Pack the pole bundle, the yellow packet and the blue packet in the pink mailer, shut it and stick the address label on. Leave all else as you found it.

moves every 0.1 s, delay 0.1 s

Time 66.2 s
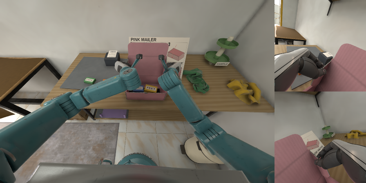C552 R541588360472550582595499532001t518542624i521559626m504556626e573602266 L485588361531550581593500464000t517461624i521445627m504447625e429583289 E502553

hold
R495503496501498500500 L507503496501503500500t498490497i499510496
R496505490502498500500t496508496 L507505491502503500500e502511492
R496508485504498500500 L506508485503503499500e501519486
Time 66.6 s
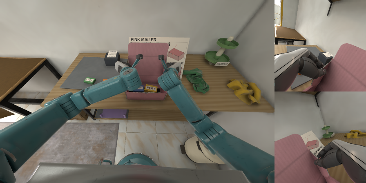C552 R541588359473550583595499532001t518542625i521560627m504557626e573603266 L485588361531549582593501464000t517461624i521445627m504447625e429584288 E502553

R496512482506498500500 L504512480505503499500e499523481
R497517478506497500500 L501517477506503500500e497527474
R498521477507496500500 L500521477506503500500e496530469
R499523479507495499500 L499524479507504500500e492527468
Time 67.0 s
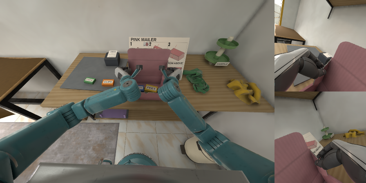C552 R541592351473542587595496532001t516541624i521559626m504556626e577607257 L485592353533541585593503462001t516462625i520445627m504447624e428593281 E502553

R500525482506494499500 L499525481507506501500e487522469
R500525485506493499500 L498525485505507501500
R501524488505493499500 L498524488504507501500
R501521492504493498500 L498522492504507502500
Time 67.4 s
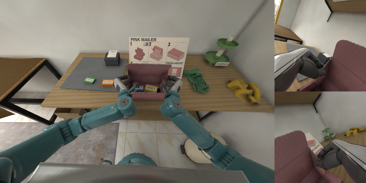C552 R542600343467532589592491537001t515541624i521558626m504555626e585609245 L484600345538532587590508457001t515462625i521445627m504448624e423602269 E502553

R501518494502493498500 L498518495503506502500
R500512497501495499500 L499513497
R499507499 L500507500499502501500
R499505500t501510497m500495497
